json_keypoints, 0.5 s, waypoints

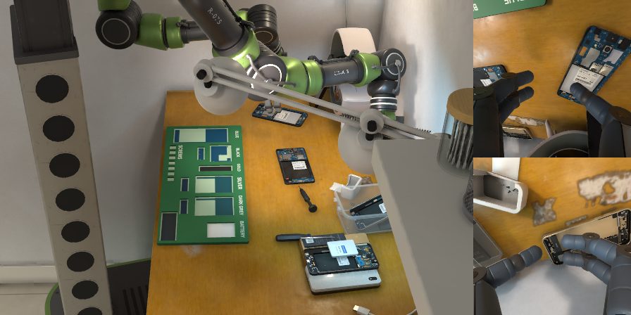R 593 -172 47, 7 0 -100, 39 92 3, 22, tips 0 -20 129, 12 19 130, -12 19 130. L 433 121 69, 6 -25 -97, 45 87 -20, 46, tips 0 32 145, 12 -31 146, -12 -31 146. Base. Camera -116 -1398 1054, 23 78 -58, 96 -28 0
{"right": {"points": [584.7, -172.8, 166.6, 585.3, -191.6, 46.2, 601.5, -153.2, 47.5], "thumb": [0.0, -20.0, 129.2], "index": [11.5, 18.8, 130.3], "middle": [-11.5, 18.8, 130.3]}, "left": {"points": [426.4, 151.2, 184.5, 448.1, 150.0, 61.9, 418.3, 92.3, 75.1], "thumb": [0.0, 32.1, 145.3], "index": [11.5, -31.5, 146.3], "middle": [-11.5, -31.0, 146.4]}, "base": [0.0, 0.0, 0.000]}

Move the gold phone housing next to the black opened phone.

{"right": {"points": [614.1, -162.7, 159.7, 614.5, -199.7, 43.7, 618.4, -158.4, 38.1], "thumb": [0.0, -20.0, 130.0], "index": [11.5, 19.1, 130.5], "middle": [-11.5, 19.1, 130.5]}, "left": {"points": [425.6, 151.1, 185.0, 447.5, 149.8, 62.4, 417.7, 92.0, 75.6], "thumb": [0.0, 33.1, 145.3], "index": [11.5, -31.6, 146.2], "middle": [-11.5, -31.4, 146.5]}, "base": [0.2, 0.0, 0.000]}
